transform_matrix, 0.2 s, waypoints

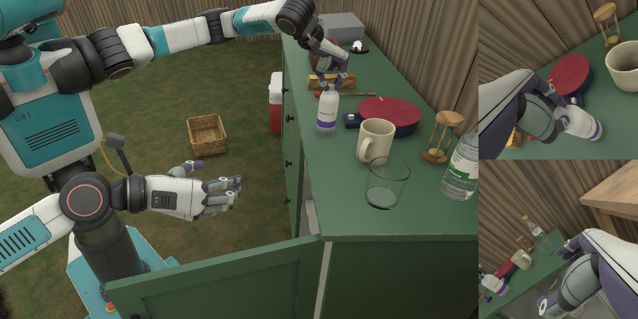R 490 171 953, -21 93 -31, 98 21 -4, 76, tips 15 2 122, 21 93 122, 4 93 123, -12 94 120, -28 94 103. L 428 622 946, 0 0 -100, -45 -89 0, 13, tips 16 -35 120, 23 -62 122, 6 -64 122, -8 -30 73, -16 -31 64. Camera 867 -84 1335, -61 50 -61, 68 73 -7
right matrix: -0.031 0.977 -0.213 0.490 0.308 0.212 0.927 0.171 0.951 -0.037 -0.307 0.953; gripper: 0.076; thumb: 0.015 0.002 0.122; index: 0.021 0.093 0.122; middle: 0.004 0.093 0.123; ring: -0.012 0.094 0.120; little: -0.028 0.094 0.103
left matrix: 0.894 -0.448 -0.002 0.428 -0.448 -0.894 0.004 0.622 -0.004 -0.003 -1.000 0.946; gripper: 0.013; thumb: 0.016 -0.035 0.120; index: 0.023 -0.062 0.122; middle: 0.006 -0.064 0.122; ring: -0.008 -0.030 0.073; little: -0.016 -0.031 0.064

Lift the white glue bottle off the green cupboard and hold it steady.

right little: -0.028 0.094 0.102
left gripper: 0.000; thumb: 0.016 -0.048 0.116; index: 0.022 -0.055 0.120; middle: 0.006 -0.054 0.118; ring: -0.008 -0.029 0.069; little: -0.016 -0.030 0.060
